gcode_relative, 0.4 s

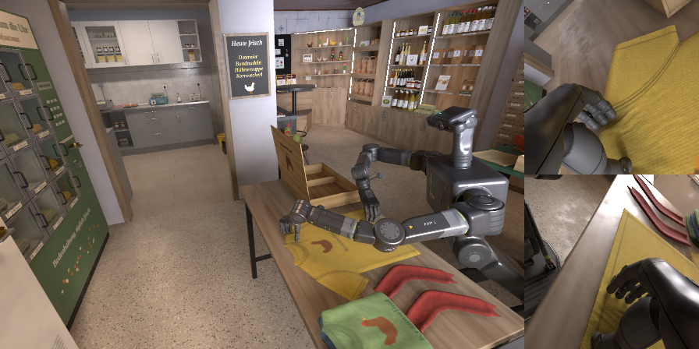R 352 -48 816, -1 0 -100, -42 91 0, 54, tips 15 11 125, 21 80 125, 4 81 125, -12 80 122, -28 82 109. L 713 162 816, 0 0 -100, -55 84 0, 53, tips 15 -12 124, 21 -80 125, 4 -80 125, -12 -81 122, -27 -83 111. Base. Camera 596 1067 1543, 24 -88 -42, -97 -24 -6

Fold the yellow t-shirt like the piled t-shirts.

T1 G91 G1 X-1.9 Y4.2 Z0.2 A0.1 B0.0 C0.4 S41.8
T1 M100 (thumb) -0.1 1.5 0.0
T1 M100 (index) -0.1 -5.3 0.0
T1 M100 (middle) 0.0 -4.0 -0.1
T1 M100 (ring) 0.0 -6.0 0.0
T1 M100 (little) 0.0 -6.5 0.0
T2 G91 G1 X-2.3 Y3.9 Z-0.3 A0.0 B0.0 C0.0 S40.9
T2 M100 (thumb) 0.1 -2.3 0.0
T2 M100 (index) 0.0 4.6 0.0
T2 M100 (middle) 0.1 4.8 0.0
T2 M100 (ring) 0.0 6.1 0.0
T2 M100 (little) 0.4 -2.4 0.0
